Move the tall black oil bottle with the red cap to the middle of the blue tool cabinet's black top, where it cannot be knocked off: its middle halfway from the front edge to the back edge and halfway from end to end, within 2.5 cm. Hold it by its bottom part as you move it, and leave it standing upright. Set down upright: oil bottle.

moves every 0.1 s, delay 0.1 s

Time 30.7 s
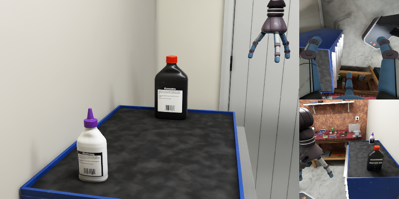C515 R618538560500600500581500441142t500418647i571541647m429541647e641476549

hold
R498500499500501501500t500506500i495497500m505497500
R494500499501502502500t500512500i490494500m510494500
R488500497502505505500t500511500i490494500m510494500
R480499495503508508500t500509499i492495499m508495499
R473498492504511511500t500501501i496498501m504498501
R467496490504512514500t500512502i482490502m518490502
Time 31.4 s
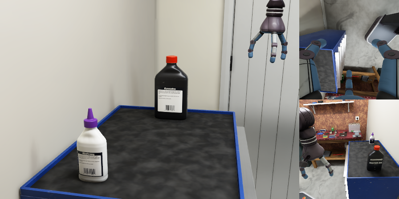C515 R613538558493600503576507436120t500432647i559534647m441534647e640476546

R464495489504513516500t500498500i499500500m501500500
R463493488503514517500t500500499
R464491487502514517500t500502499i498499499m502499499
R464490487501514517500t500501499i504502499m496502499
R465488486500514517500
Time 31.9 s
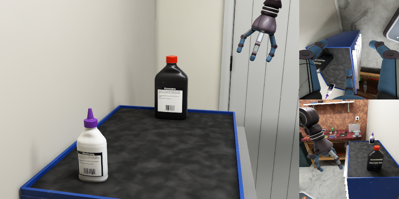C515 R596535553471595511557527422109t500435647i553531647m447531647e638476537

R466486485499513518500
R467485485499513518500
R468483484498512518500t500499500
R469482483497512518500
R470481482496511519500
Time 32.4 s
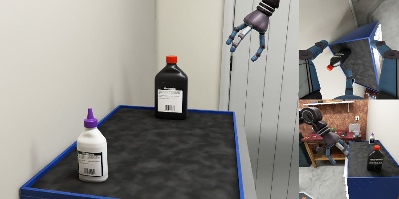C515 R581528547449584518531537412116t500434647i557533647m443533647e636476528

R472479481495510519500
R473478481494510519500
R474477480493509519500
R475476480493509519500
R477475479492508519500
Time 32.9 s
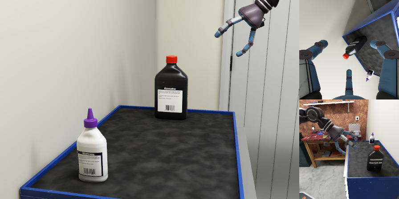C515 R567518538430568521505534406116t500434647i557533647m443533647e635476519

R479474478492508519500
R480474477491507519500
R481473477491506519500
R483472476490505519500
R485471476490504519500
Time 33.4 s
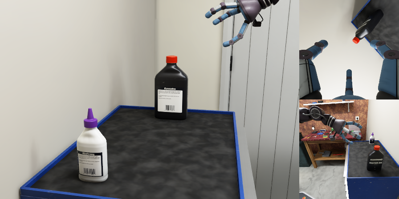C515 R558506528415549522486520403116t500434647i557533647m443533647e634476510

R488473478490503517500
R490477481491502515500
R493483486493502511500
R495488490495501507500
R498493494
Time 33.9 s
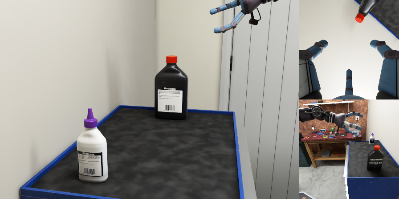C515 R553496519407531521479502402116t500434647i557533647m443533647e635476504

R499497498499500502500
hold
hold
hold
hold
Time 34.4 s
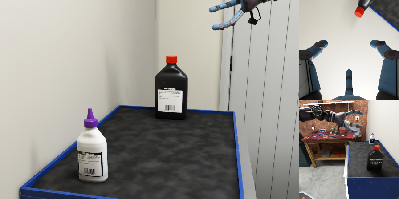C515 R552494518407529520479500402116t500434647i557533647m443533647e635476504

R500501500
R500504500e500504500
R500508500e500509500
R500514500e500514500
R500519500e500519500
R500524500e500523500
R500528500e500526500
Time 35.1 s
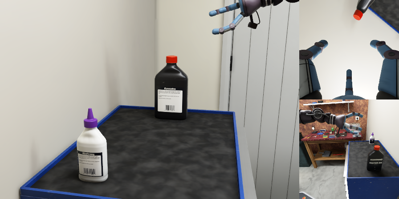C515 R552500518407529520479500402116t500434647i557533647m443533647e635483504

R500531500e499527500
R500534500e499527500
R500533500e499527500
R500530500e500527500
R500530500e500527500
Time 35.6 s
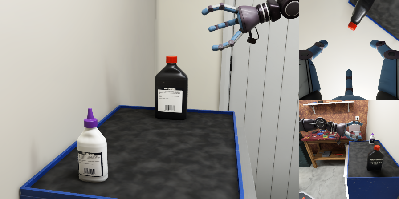C515 R552513518407531520479500402116t500434647i557533647m443533647e634495504

R500530500e500527500
R500530500e500527500
R500529500e500527500
R500529500e500527500
R500529500e500527500
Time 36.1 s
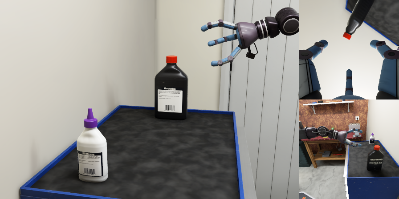C515 R552526518407531520479500402116t500434647i557533647m443533647e634508504

R500530500e500527500
R500530500e500527500
R500530500e500527500
R500529500e500527500
R500529500e500527500
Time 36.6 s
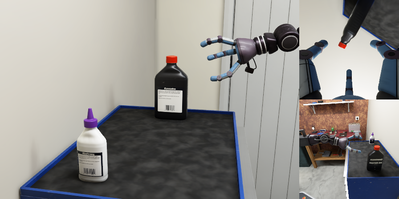C515 R552538519407531520479500402116t500434647i557533647m443533647e634520504

R500528500e500527500
R500529500e500527500
R500530500e500527500
R500530500e500527500
R500530500e500527500
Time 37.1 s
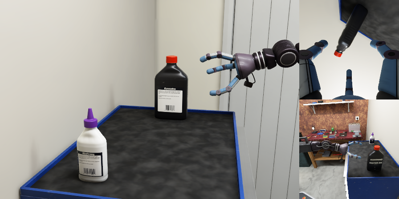C515 R552551519407531520479500402116t500434647i557533647m443533647e634533504

R500529500e500527500
R501529500e500527500
R500528499e501527499
R500526499e501527499
R500522500e501526499
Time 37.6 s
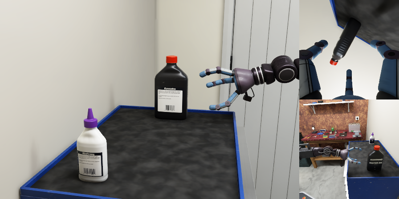C515 R552563518407531520479500402116t500434647i557533647m443533647e634545504

R500517500e501520500
R500511500e501512500
R500505500
hold
hold
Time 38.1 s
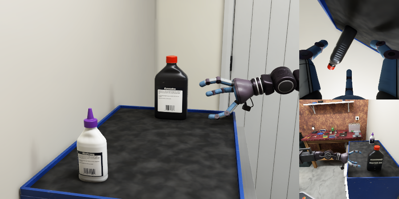C515 R552569518407529520479500402116t500434647i557533647m443533647e635551504

hold
R495501501
R488501503
R476502505500500499500
R466504508500500498500
R460507509499500497500
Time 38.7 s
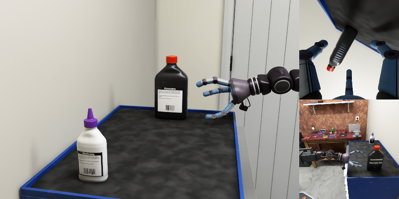C515 R547569520407530520479500402116t500434647i557533647m443533647e627551505

R459509510499500496500
R462508509499500496500
R467506507499500497500t500504500i498499500m502499500
R472505506t500509500i493496500m507496500
R476504505500500498500t500512500i490494500m510494500
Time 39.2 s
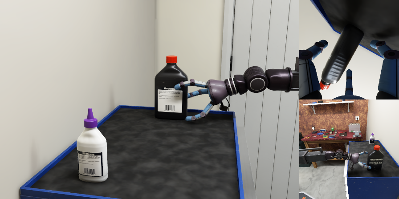C515 R530573524409535520479500402114t500435647i556533647m444533647e610551509

R480503505i490494500m510494500
R484502504500500498500t500506500i490494500m510494500
R489502502t500504500i490494500m510494500
R493502501499500498500t500504500i490494500m510494500
R497503502t500506500i490494500m510494500
